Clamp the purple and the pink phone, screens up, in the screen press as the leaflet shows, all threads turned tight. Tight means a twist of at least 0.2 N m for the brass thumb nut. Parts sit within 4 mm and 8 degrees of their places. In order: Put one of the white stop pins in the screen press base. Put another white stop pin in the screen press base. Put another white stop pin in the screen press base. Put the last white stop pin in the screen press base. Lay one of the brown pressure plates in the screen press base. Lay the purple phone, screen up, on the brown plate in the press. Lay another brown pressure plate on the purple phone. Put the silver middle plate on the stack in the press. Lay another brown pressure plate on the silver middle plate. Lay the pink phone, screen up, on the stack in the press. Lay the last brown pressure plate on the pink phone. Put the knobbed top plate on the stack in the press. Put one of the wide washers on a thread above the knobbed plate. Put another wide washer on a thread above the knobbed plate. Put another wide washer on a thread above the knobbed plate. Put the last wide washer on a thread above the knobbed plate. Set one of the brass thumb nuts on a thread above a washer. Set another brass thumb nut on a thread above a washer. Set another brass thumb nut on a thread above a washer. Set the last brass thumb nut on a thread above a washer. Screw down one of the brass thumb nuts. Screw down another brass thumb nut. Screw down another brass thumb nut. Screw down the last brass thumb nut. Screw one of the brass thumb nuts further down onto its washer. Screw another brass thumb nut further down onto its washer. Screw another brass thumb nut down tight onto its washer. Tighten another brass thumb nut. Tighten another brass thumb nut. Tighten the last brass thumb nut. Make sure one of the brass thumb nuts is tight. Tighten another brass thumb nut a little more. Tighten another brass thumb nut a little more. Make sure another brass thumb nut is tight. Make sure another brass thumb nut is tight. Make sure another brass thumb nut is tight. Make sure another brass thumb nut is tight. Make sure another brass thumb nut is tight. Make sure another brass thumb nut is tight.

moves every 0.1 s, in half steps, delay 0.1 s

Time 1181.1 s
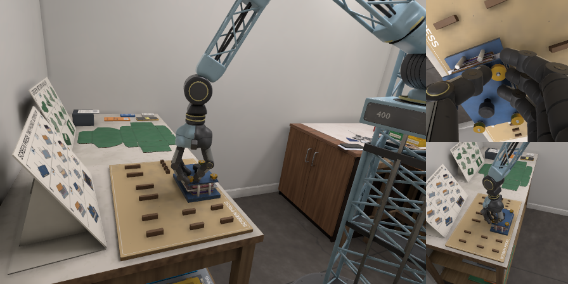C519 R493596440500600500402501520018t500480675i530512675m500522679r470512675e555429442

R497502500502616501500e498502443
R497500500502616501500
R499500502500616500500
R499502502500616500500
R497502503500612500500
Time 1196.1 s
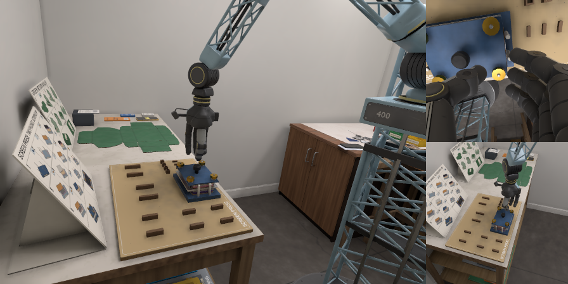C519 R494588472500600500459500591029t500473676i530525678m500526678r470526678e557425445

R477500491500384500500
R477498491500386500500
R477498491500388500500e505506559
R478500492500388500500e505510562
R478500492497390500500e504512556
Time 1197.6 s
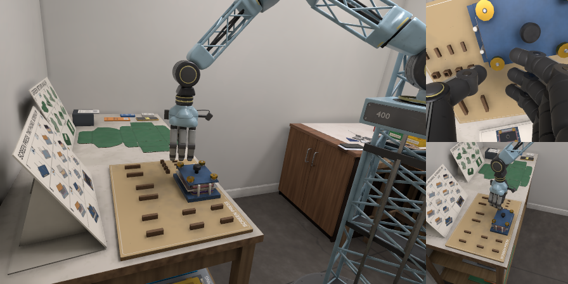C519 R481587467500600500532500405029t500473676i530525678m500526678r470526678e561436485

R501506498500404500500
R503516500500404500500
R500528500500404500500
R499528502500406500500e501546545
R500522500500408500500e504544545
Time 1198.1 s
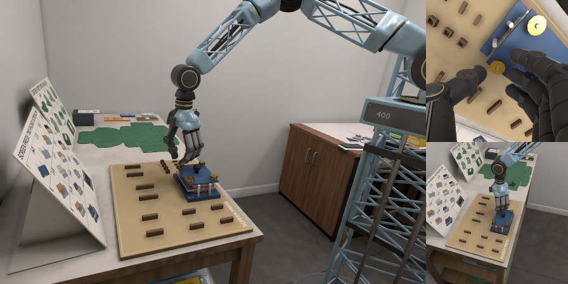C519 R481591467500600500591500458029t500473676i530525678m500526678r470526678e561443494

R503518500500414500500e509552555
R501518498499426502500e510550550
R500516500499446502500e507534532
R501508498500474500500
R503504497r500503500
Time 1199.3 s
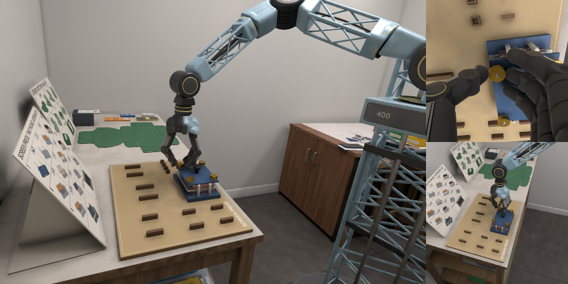C519 R481596467500600500597500523022t500477676i530519678m500522679r470520678e563455506

Rt500504499i500499500m500497499r500499500
Rt500509496i500497498m500494497r500497498
hold
R500500500500508500500t500507498i500498499m500493498r500498499
R503500500500530500500
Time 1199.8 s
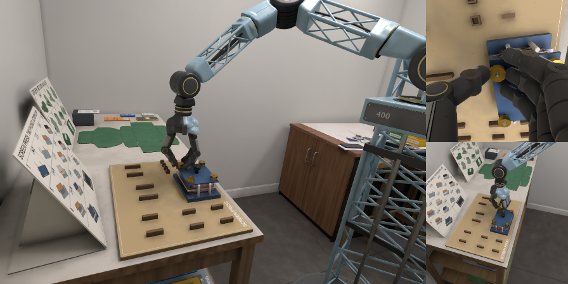C519 R481596467500600500597500523019t500479675i530515676m500522678r470516677e563455506

R503500500500556500500
R503500500500576500500
R501500498500588500500t500509497i500499500m500493498r500499500e492478472
R501500498500592500500t500510497i500498500m500492498r500498500
R501500498500590500500t500512495m500491497r500497499
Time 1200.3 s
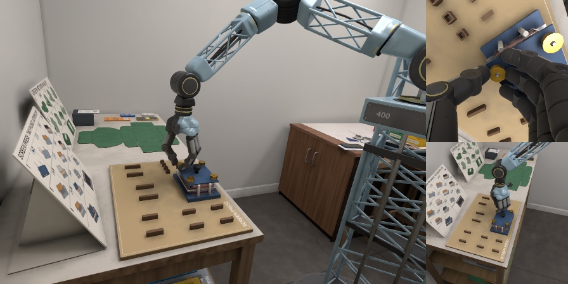C519 R481596467500600500592500461019t500479676i530515677m500521678r470515677e561449499

R501500498500592500500t500513495i500497499m500490497
R501500498500594500500t500514495i500497499m500489497r500497499
R503498497500594500500m500488496e490478462
R501500496500596500500
R501500496500598500500m500487496
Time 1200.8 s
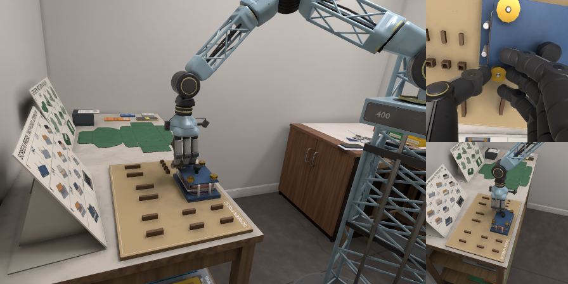C519 R481596467500600500530500404018t500480675i530511676m500522679r470511676e558443489

R500500497500600500500
R498500496500600500500
R498500496500600500500
R498500496500602500500
R498500496500604500500
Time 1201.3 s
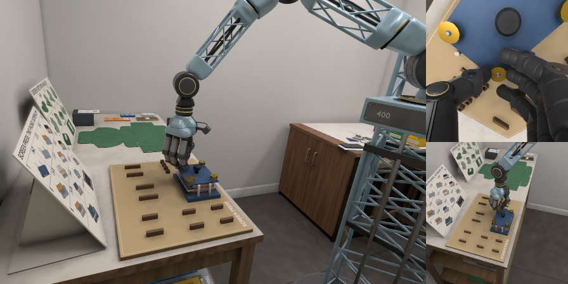C519 R481596467500600500441500419018t500480675i530511676m500522679r470511675e555438475

R497500497500606500500
R497500497500608500500
R496500499500610500500e492494448
R496500499500610500500
R497500500502608501500
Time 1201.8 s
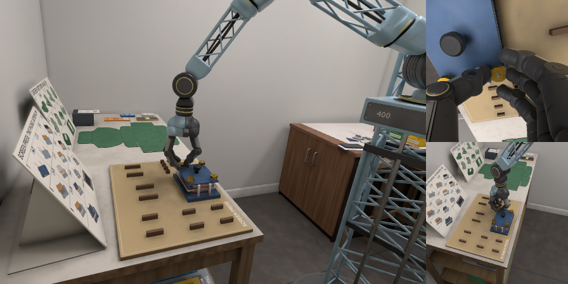C519 R481596467500600499400500507018t500480675i530511676m500522679r470511675e553436461

R497500500502608501500
R497500500500610500500
R497500503500610500500
R497500503500608500500
R499500502500608500500e493508449
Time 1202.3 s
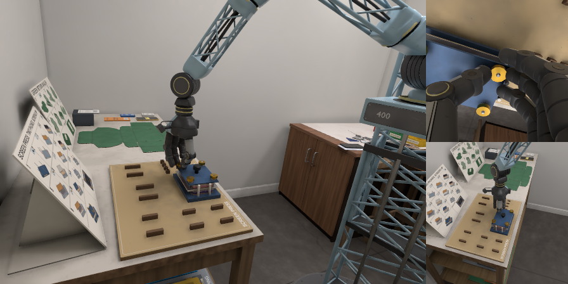C519 R481596466500600500453500588018t500480675i530511676m500522679r470511675e551436446

R499500502500608500500
R500500503500606500500
R500500503500604500500t500511496
R500500503500604500500
R503500503501604498500
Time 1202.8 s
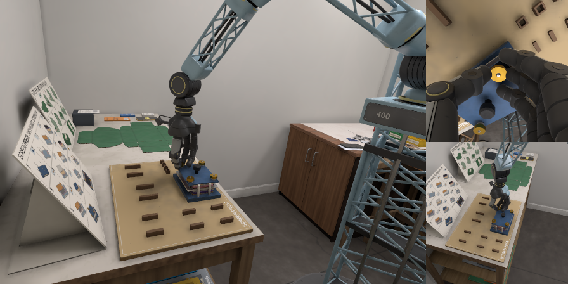C519 R481596466499600500549501587018t500480675i530511676m500522679r470511675e549440432

R502500501501602498500
R503500500500600500500
R503500500500598500500
R503500500500596500500e497518463
R503502500500594500500
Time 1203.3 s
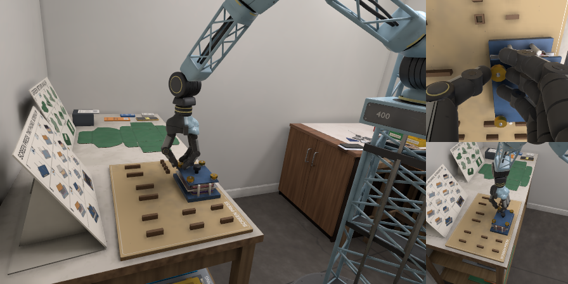C519 R481596467500600500599500512019t500480676i530511676m500522679r470511675e548445419

R503500500500594500500t500511496r500501500
R503500497500588500500m500488496e499530449
R503502497500564500500e499536446
R503500497500540500500
R503502497498528499500e499522473
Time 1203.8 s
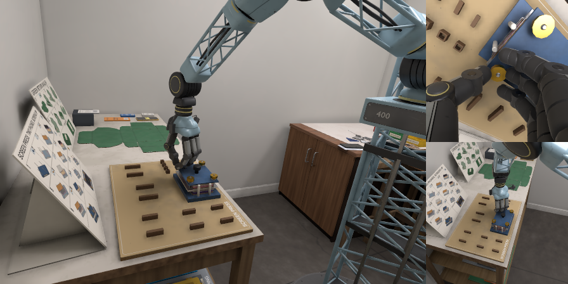C519 R481596467500600500582500442019t500480676i530511676m500522679r470512675e547452408

R504502498498526499500e500550445
R501500496500516500500e501556438
Rt500512496m500487496r500499500
R503500497500500500500
hold
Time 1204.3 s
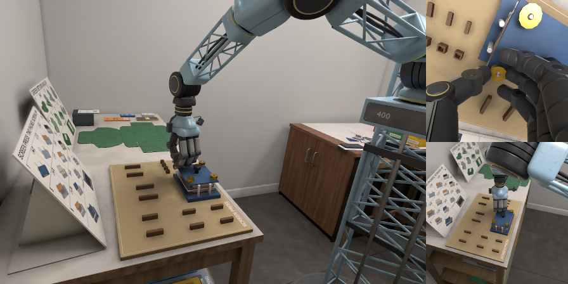C519 R481596467500600500572500430019t500480676i530511676m500522679r470511675e547460399

R501502496t500510496m500488496
R501500496t500505498m500494498
R503498497t500500499m500501500r500501500
Rt500499500i500501500
R501496496m500501500r500502500
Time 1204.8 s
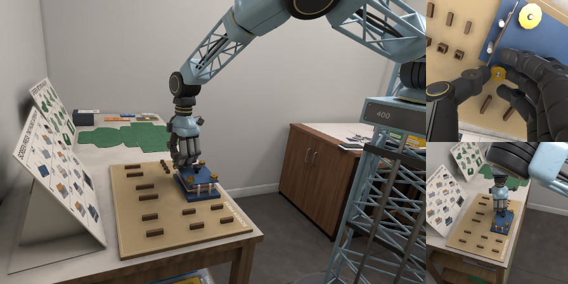C519 R481596467500600500571500430021t500478676i530511676m500523679r470511675e548460399

R501492498500482500500t500500499i500502500m500501500r500502500
R500486500500458500500t500499499i500503500m500503500r500503500
R500482500500436500500t500495500i500508501m500505500r500508501e504474514
R500480500500420500500i500511501m500504499r500510501e504470517
R503480500500412500500i500510502m500501499r500509502e505466522
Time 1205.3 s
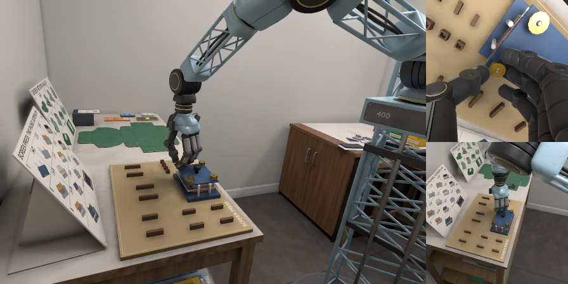C519 R481593466500600500588500452025t500476676i530514676m500525679r470515676e548456401

R500478500500410500500t500498500i500507501r500506501
R502478501500412500500i500504501m500499500r500504501
R501482498500412500500m500499500
R503490497500410500500
R505498497500410500500r500501501
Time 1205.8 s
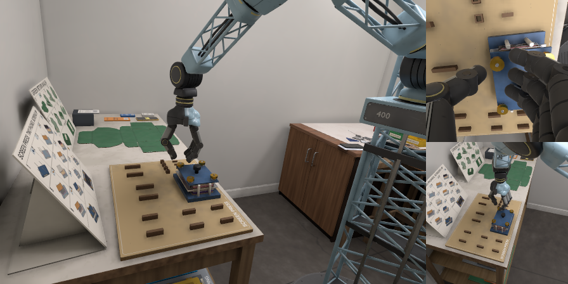C519 R481588466500600500592500540030t500473676i530525678m500526678r470525677e550445410

R508500497500410500500
R514500493501410498500
R516498490500408500500
R519498487500408500500
R520498488500408500500
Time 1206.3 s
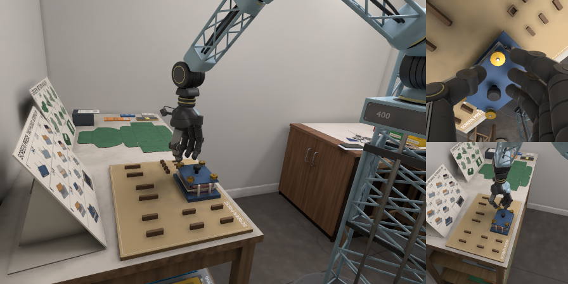C519 R484588464500600500530500596030t500472676i530525678m500526678r470526678e552436419

R526500485500406500500
R527498484500404500500
R528498482500402500500
R532500480500400500500e515470534
R534500479500396500500e516470537
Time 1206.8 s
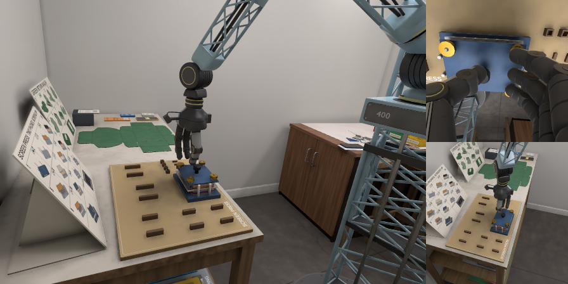C519 R491588460499600500444499583030t500472676i530525678m500526678r470526678e556427429

R537498479501392498500e518470544
R537498479501390498500e518472550
R538500477498388499500e517476551
R538498477498386499500e517478548
R537498479501384498500e515480547
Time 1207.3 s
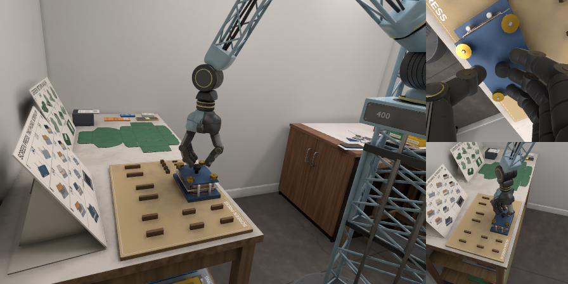C519 R501588454499600500400499494030t500472676i530525678m500526678r470526678e561419441

R532500480501384498500e514484549
R530500481498386499500e512490547
R527500484498386499500e512492547
R523498488500386500500e512494550
R519500490500384500500
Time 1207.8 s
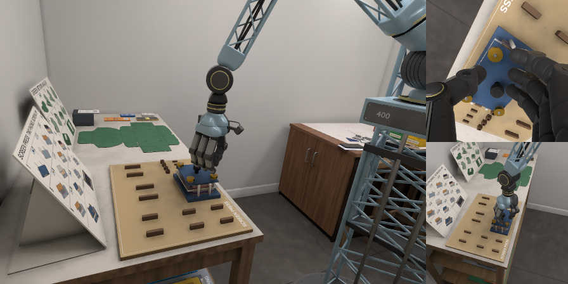C519 R509588449500600500458500409030t500472676i530525678m500526678r470526678e565416454

R512500492500384500500
R508502497501386498500
R504502498501386498500
R501506498500386500500
R500518500498388499500
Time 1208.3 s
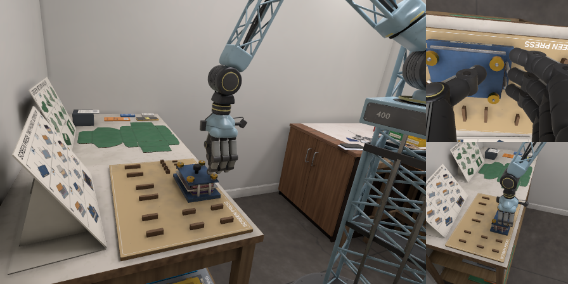C519 R512588448500600501552501415030t500472676i530525678m500526678r470526678e566418465

R500530500498390499500
R499530502500392500500
R500524500499396502500
R501518498500414500500
R500516500500434500500
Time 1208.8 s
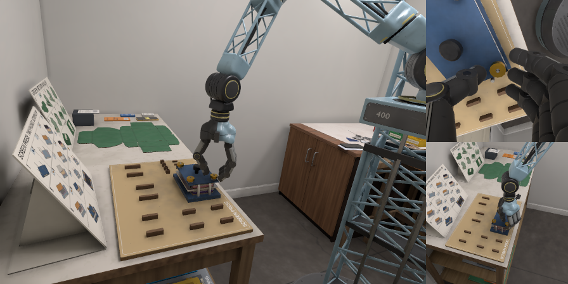C519 R512594448500600500600500508030t500472676i530525678m500526678r470526678e564429483

R500510497500462500500
R501504498
hold
hold
Rt500501500i500499500m500498500r500498500
